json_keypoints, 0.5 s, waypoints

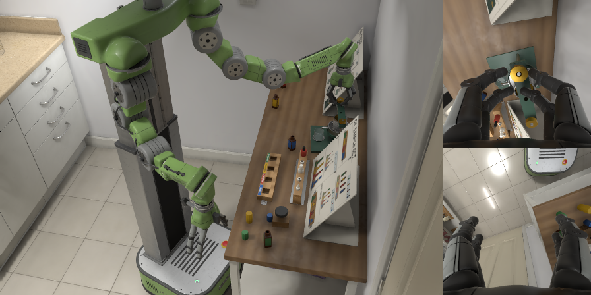R 414 -319 172, 0 0 -100, 0 100 0, 126, tips 18 -74 147, 18 74 147, -18 74 147, -18 -74 147. L 491 571 177, 0 0 -100, 98 19 0, 34, tips 18 26 146, 18 -24 146, -18 -13 143, -18 14 143. Base. Camera 1014 -1020 1350, -45 61 -66, 83 55 -6
{"right": {"points": [414.0, -318.6, 291.7, 413.8, -391.8, 171.8, 413.8, -245.7, 171.7], "thumb": [18.4, -73.9, 146.7], "index": [18.4, 73.7, 146.7], "middle": [-18.4, 73.7, 146.7], "ring": [-18.4, -73.7, 146.7]}, "left": {"points": [490.3, 571.3, 297.0, 517.3, 576.3, 177.1, 464.4, 566.2, 176.9], "thumb": [18.1, 25.8, 146.0], "index": [18.4, -24.0, 146.4], "middle": [-18.4, -13.2, 143.0], "ring": [-18.4, 13.6, 143.1]}, "base": [0.0, 0.0, 0.000]}

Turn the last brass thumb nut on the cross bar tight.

{"right": {"points": [413.1, -319.1, 292.2, 412.9, -392.1, 172.1, 413.1, -246.0, 172.2], "index": [18.4, 73.6, 146.7], "middle": [-18.4, 73.6, 146.7], "ring": [-18.4, -73.6, 146.7]}, "left": {"points": [504.8, 583.4, 297.0, 511.9, 609.3, 177.0, 497.7, 557.1, 177.1], "thumb": [18.1, 25.1, 146.9], "index": [18.4, -25.1, 146.4], "middle": [-18.4, -24.4, 146.3], "ring": [-18.4, 24.5, 146.4]}, "base": [0.2, 0.1, 0.000]}
